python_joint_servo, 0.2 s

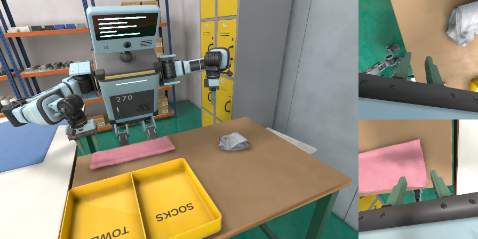R joints 104 57 -68 118 88 -96 59, 457 -251 874, 0 10 -99, 0 -99 -10, 50. L joints 139 71 -92 116 -79 101 -69, 439 363 971, 0 1 -100, 91 -42 0, 30. Torso joints 346. Base. Camera 1279 -113 1333, -85 29 -43, 35 93 -6
right.servo_j([1.815, 0.989, -1.188, 2.052, 1.538, -1.673, 1.035])
right.gripper.move(0.050)
left.servo_j([2.423, 1.235, -1.608, 2.016, -1.381, 1.757, -1.210])
left.gripper.move(0.030)
torso.move(0.346)
base.move(0.000, 0.000, 0.000)

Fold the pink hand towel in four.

right.servo_j([1.796, 0.988, -1.196, 2.048, 1.517, -1.655, 1.028])
left.servo_j([2.422, 1.234, -1.609, 2.016, -1.382, 1.757, -1.209])
